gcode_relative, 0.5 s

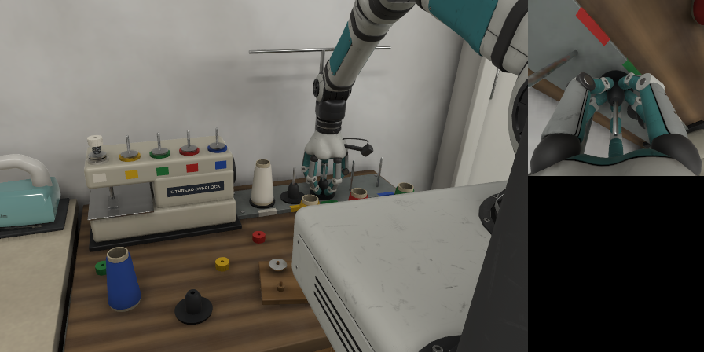R 717 -76 36, 0 0 -100, 11 99 0, 24, tips 0 -20 147, 19 -6 147, 11 16 147, -12 16 147, -20 -6 146. Base. Camera -156 340 524, 86 -26 -44, -28 -96 2

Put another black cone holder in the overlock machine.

G91 G1 X-0.1 Y-0.4 Z23.5 A0.0 B0.0 C0.0 S37.1
M100 (thumb) 0.0 -7.1 -0.9
M100 (index) 6.7 -2.1 0.5
M100 (middle) 5.2 6.3 -0.3
M100 (ring) -5.2 6.1 -0.2
M100 (little) -5.7 -1.9 0.2
